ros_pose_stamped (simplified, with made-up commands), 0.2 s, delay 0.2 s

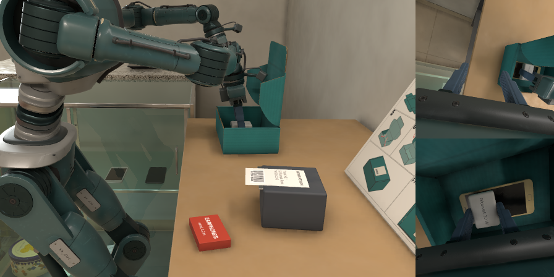R 480 113 866, 19 0 -98, -5 -100 -1, 43. L 478 317 980, 36 -21 -91, -6 -98 21, 60. Base. Camera 260 -1001 1204, 10 94 -32, 99 -11 1
right_pose: {position: {x: 0.4796, y: 0.1130, z: 0.8663}, orientation: {x: -0.995, y: 0.025, z: -0.097, w: 0.003}}
right_gripper: {position: 0.0433}
left_pose: {position: {x: 0.4784, y: 0.3171, z: 0.9799}, orientation: {x: 0.977, y: -0.009, z: 0.184, w: 0.107}}
left_gripper: {position: 0.0598}
base: {forward: 0.0000, left: 0.0000, turn_left: 0.000}

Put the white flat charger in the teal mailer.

right_pose: {position: {x: 0.4801, y: 0.1122, z: 0.8478}, orientation: {x: -0.995, y: 0.024, z: -0.098, w: 0.004}}
right_gripper: {position: 0.0385}
left_pose: {position: {x: 0.4781, y: 0.3172, z: 0.9801}, orientation: {x: 0.977, y: -0.008, z: 0.185, w: 0.107}}
base: {forward: 0.0000, left: 0.0001, turn_left: 0.000}
